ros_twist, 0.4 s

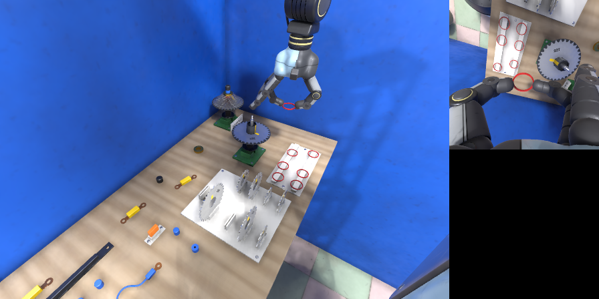R 613 -211 229, -1 0 -100, 79 62 -1, 32, tips 0 -30 158, 30 106 172, 0 25 160, -30 100 174. Camera 184 282 597, 64 -39 -66, -53 -85 -1

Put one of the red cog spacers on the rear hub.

twist: {linear: {x: 0.165, y: 0.145, z: -0.067}, angular: {x: 0.01, y: 0.00, z: 0.76}}
gripper: {position: 0.017}
thumb: {thumb_x: 0.000, thumb_y: 0.000, thumb_z: 0.000}
index: {index_x: 0.000, index_y: 0.000, index_z: 0.000}
middle: {middle_x: 0.000, middle_y: 0.000, middle_z: 0.000}
ring: {ring_x: 0.000, ring_y: 0.000, ring_z: 0.000}
